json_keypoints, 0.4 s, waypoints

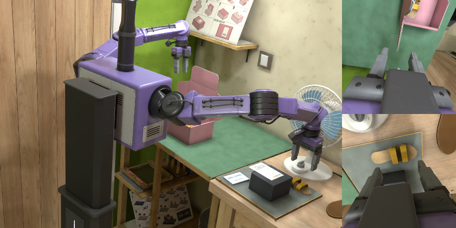R 496 -566 133, 7 -1 -100, -19 -98 0, 80. L 649 215 271, -5 -14 -99, -99 15 3, 47. Base. Camera -941 -1041 864, 72 58 -38, 66 -75 10
{"right": {"points": [487.0, -565.0, 252.4, 505.0, -517.4, 132.9, 486.1, -615.3, 132.6]}, "left": {"points": [654.1, 231.3, 389.4, 615.4, 220.0, 271.5, 681.8, 210.0, 269.8]}, "base": [0.0, 0.0, 0.000]}

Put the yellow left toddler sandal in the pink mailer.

{"right": {"points": [489.9, -568.1, 163.0, 507.5, -520.4, 43.4, 489.4, -618.4, 43.1]}, "left": {"points": [654.3, 231.0, 389.5, 615.5, 219.7, 271.6, 682.0, 209.7, 269.8]}}
